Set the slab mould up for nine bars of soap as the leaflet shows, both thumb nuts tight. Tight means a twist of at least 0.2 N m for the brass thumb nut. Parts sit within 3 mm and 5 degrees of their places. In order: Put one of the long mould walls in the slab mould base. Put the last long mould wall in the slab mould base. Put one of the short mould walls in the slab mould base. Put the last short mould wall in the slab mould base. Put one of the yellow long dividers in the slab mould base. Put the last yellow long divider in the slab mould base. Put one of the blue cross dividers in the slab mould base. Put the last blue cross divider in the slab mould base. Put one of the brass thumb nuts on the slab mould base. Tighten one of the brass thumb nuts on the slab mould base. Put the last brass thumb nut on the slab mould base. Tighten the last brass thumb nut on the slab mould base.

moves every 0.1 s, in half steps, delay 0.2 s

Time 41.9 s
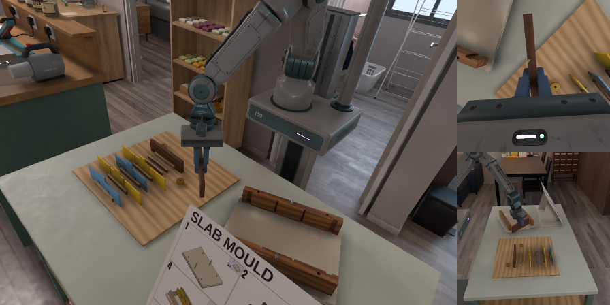C536 R497634402500597477400499497012e553512437

R591498421502546500500e606520468
R586502424500542500500e601528470
R561520446500530500500e567532474
R534532471500518500500e531530477
R512524488e508518487
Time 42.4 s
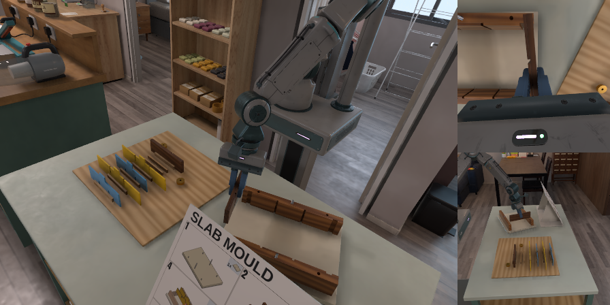C536 R520636382491598480407499536012e578518429

R504508497e499506496
Re498500498
R498500502500502500500
hold
hold
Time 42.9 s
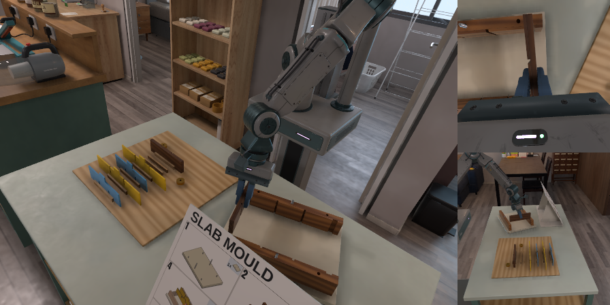C536 R521638381491598480407499538012e579520427

hold
R498500500
R498504500502500498500
R500508500
R500510500
R500510500
R500510498
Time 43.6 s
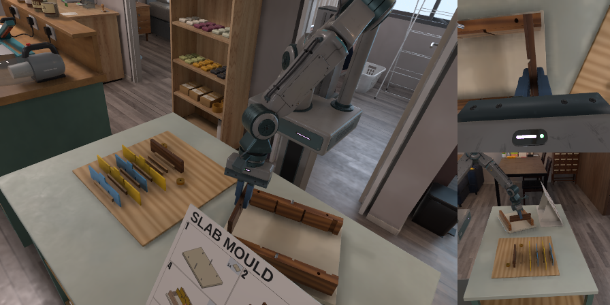C536 R520640381492598481408499538012e579521426

R497508496
R497510496
R500510498
R500510498498500500500
R500510500494500503500
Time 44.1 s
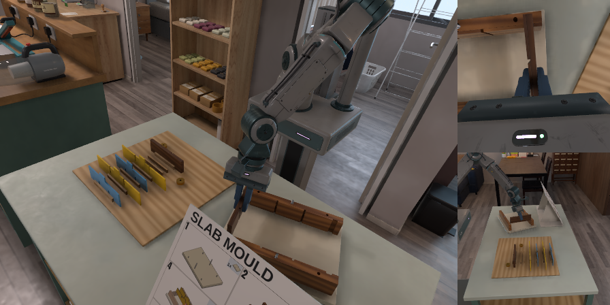C536 R520642381492598481407499538012e578523425

R500510500492500503500
R500510502492500503500
R500510502494500503500
R500510502
R500510502
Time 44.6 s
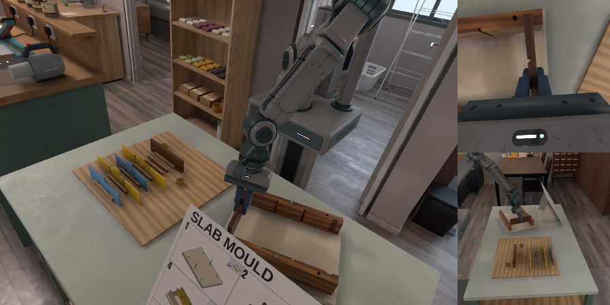C536 R520645381489597476407499538012e574522426

R500510502
R500510502
R500510500
R500512500
R500512500
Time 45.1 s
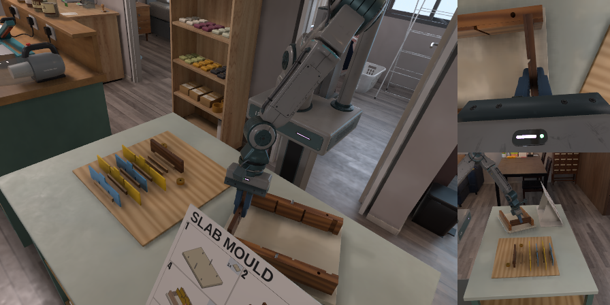C536 R520648381489596476408499538012e573523425

R500510500
R500510500
R500510502
R500510502
R498512500
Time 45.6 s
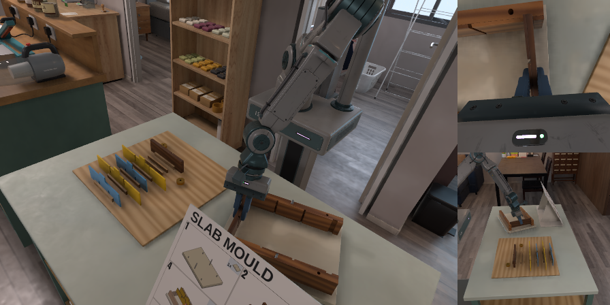C536 R520651381489596476408499538012e572525424

R498512500
R500508500
hold
hold
R500500500
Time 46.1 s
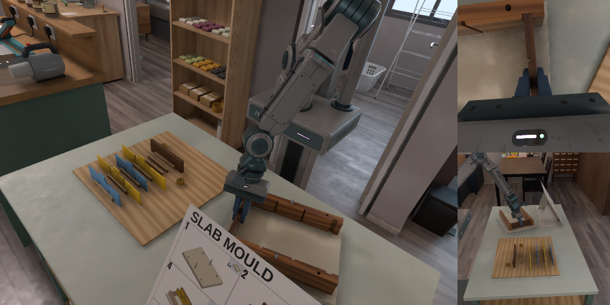C536 R520654381489596476407499538012e571526423

hold
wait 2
R500500500500500500519
R500502500
R500504502
hold
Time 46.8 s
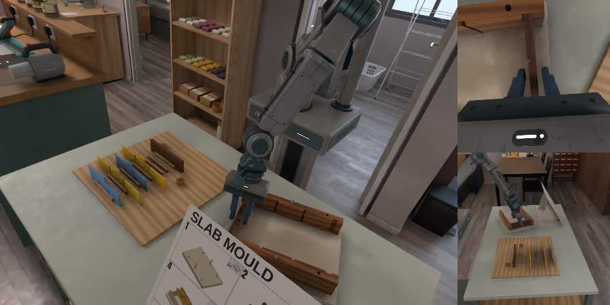C536 R520654381489596475407499538031e570526423

R500490500
R500464500
R498438502500496500500
R493420507498486500500
R486426516498468500500
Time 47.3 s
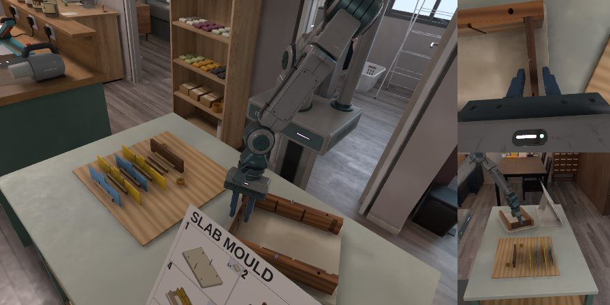C536 R520647381489596475407499537031e573522426

R476456528496444501500
R467484537494428501500e418472533
R466498542494422499500e415488525
R468500543493420497500e420498520
R470502543493420497500
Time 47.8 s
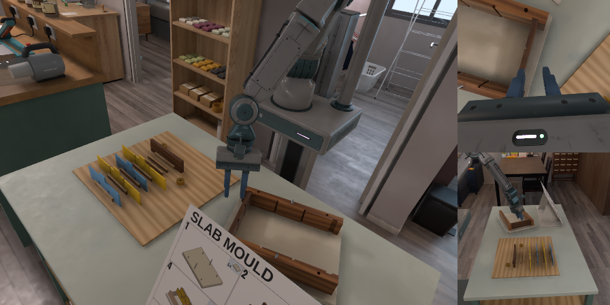C536 R514637389504595470401500486031e558512436

R468502543496420499500
R467502548500420500500
R465502550507420505503
R461504550513420516500
R459504549514422526500
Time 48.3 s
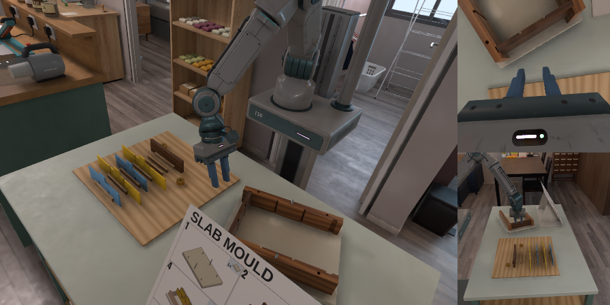C536 R504637403525596483444500417034e542515438

R457502549513422534500
R453502548507422535500
R454502543502422528500
R456502543501422518500e483488523
R460502543499420508500e468488529
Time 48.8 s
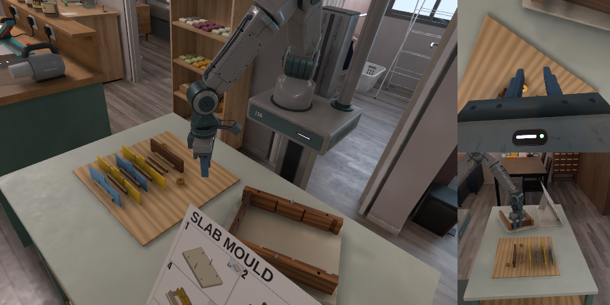C536 R494638414504600500507500400034e543513440

R462502542498420502500e457490535
R460502543500422500500
R462502542500422500500
R464500542500420500500
R462500544500420500500
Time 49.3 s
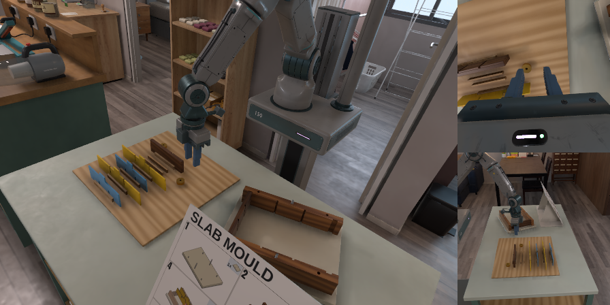C536 R483639425500600501573500432034e532511449

R460502545504422499500
R461502547514422498500
R463502550532422497500
R462500554551422500500
R456498553558422509500
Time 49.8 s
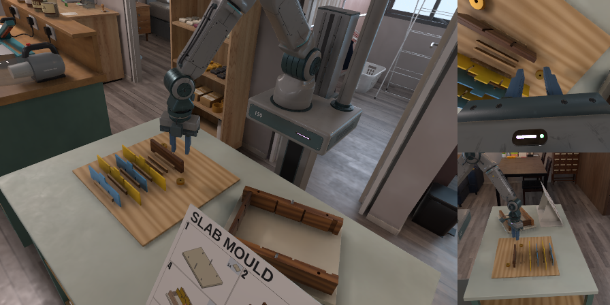C536 R473639438500599512600500500034e523513455

R451498552556422520500
R449500550548422525500
R455508539536432523500e556536429
R471528523518454513500
R485536510505476507500
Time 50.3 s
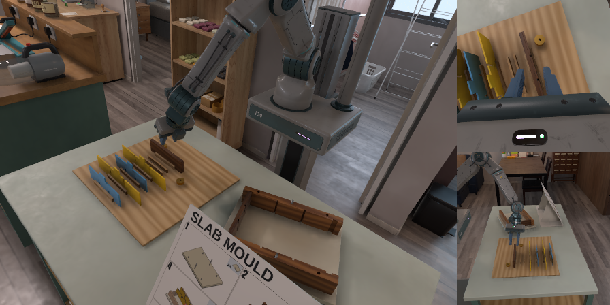C536 R459640452461582543573499568034e533521438

R495522505
R500506502500498502500
hold
hold
R500524500
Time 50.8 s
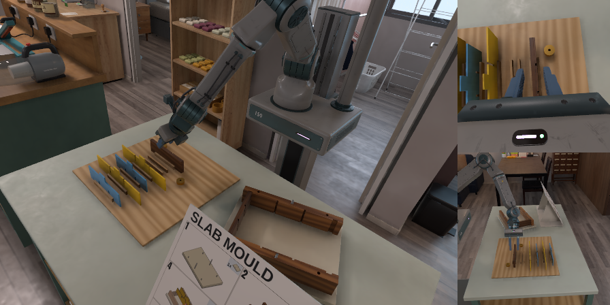C536 R458644453457580541568499573034e535526433

R500548500
R500556500
R500546500
R500526500
hold
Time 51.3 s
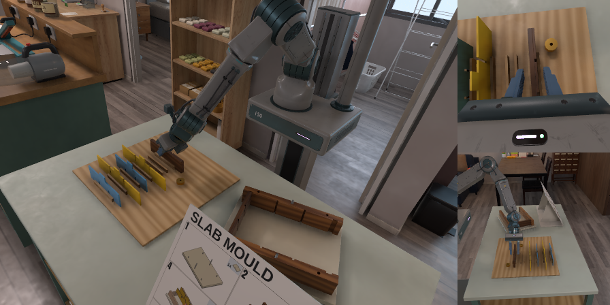C536 R458655453457580541568499573034e532535428

R500500500
R500500500498500500466
R500500500
hold
R500500500500500500500
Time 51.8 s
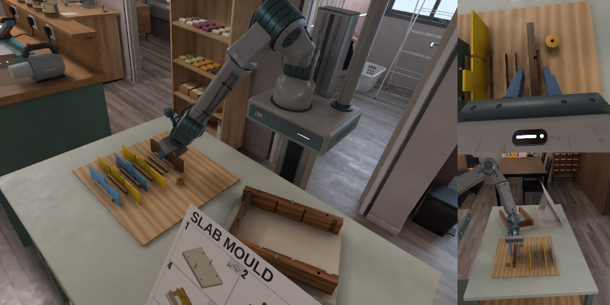C536 R458656453457581541568500573012e532535428

hold
hold
R500470500
R500440500
R500416500
R506408497500498500500
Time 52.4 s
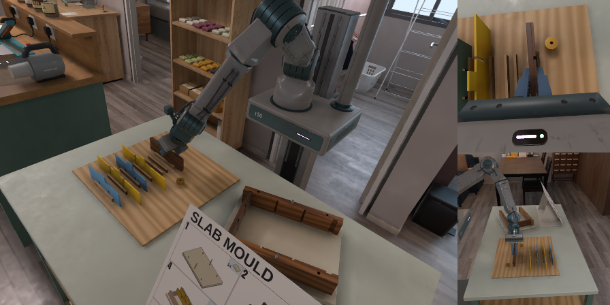C536 R458650453457581540568500573012e533530431

R531422475500486500500
R557446451500472500500
R579472431502462500500
R589490422502456498500
R595500419500454498500e599488483
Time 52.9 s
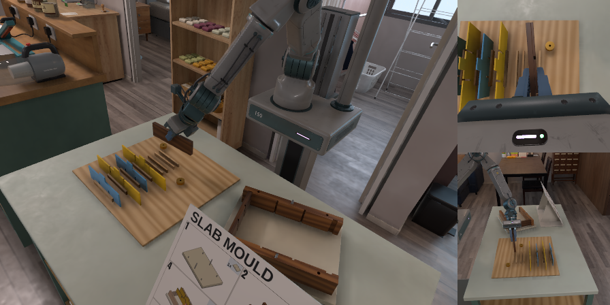C536 R469633444451581532554500584012e548514437

R597500418498454498500e601492487
R597500418500454498500e598496493
R597500418500454498500e593496500
R597500418500454498500
R599498418500452498500
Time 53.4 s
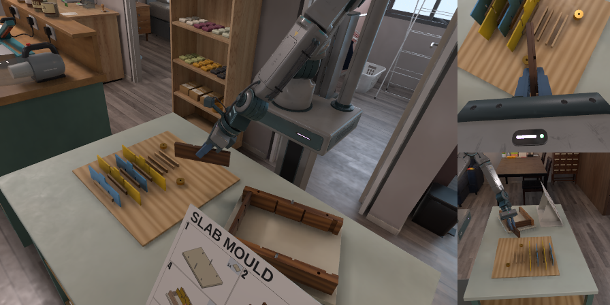C536 R495632421443582508513500599012e575512435

R599498418500452498500
R597500418500454498500
R599500418500454498500
R601500418500454498500
R601498420500454500500
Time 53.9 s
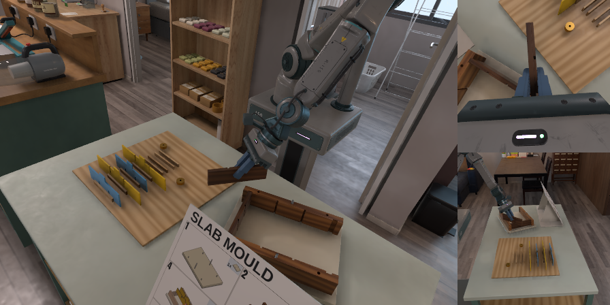C536 R522632399447583483469500595012e595512438

R601498420500454498500
R601498420502452498500
R601498420500452498500
R603500419500454498500
R605500419500454498500
